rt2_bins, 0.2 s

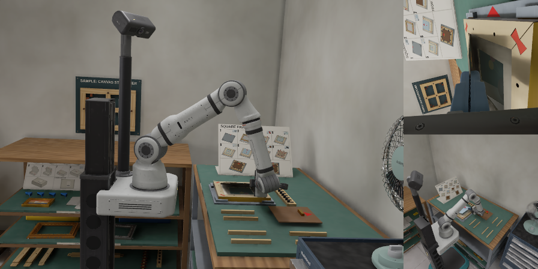R 518 95 95, -5 95 -30, -2 -30 -95, 0. Base. Camera 217 -1526 567, 3 99 -16, 100 -2 5

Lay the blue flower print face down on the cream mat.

0 127 129 127 128 124 129 255 128 128 128
